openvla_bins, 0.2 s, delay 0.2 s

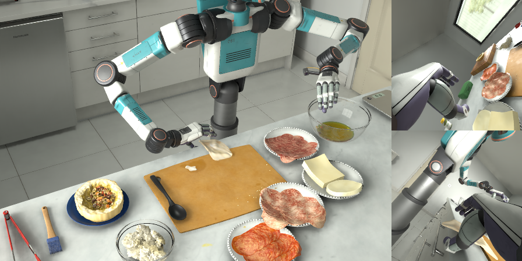R 31 35 1987, 57 44 69, 66 -75 -7, 68, tips 15 6 122, 21 89 123, 3 89 123, -12 90 119, -28 90 104. L 437 -79 1752, -1 100 -10, 33 10 94, 60, tips 15 -10 122, 21 -85 123, 4 -85 123, -12 -85 119, -27 -86 105. Camera 1158, 2 -83 -56

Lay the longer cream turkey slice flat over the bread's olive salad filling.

128 128 128 128 128 128 184 128 129 128 128 127 128 128 127 128 128 126 128 128 127 128 128 128 128 128 128 128 163 128 128 128 128 128 128 128 128 128 128 128 128 128 128 128
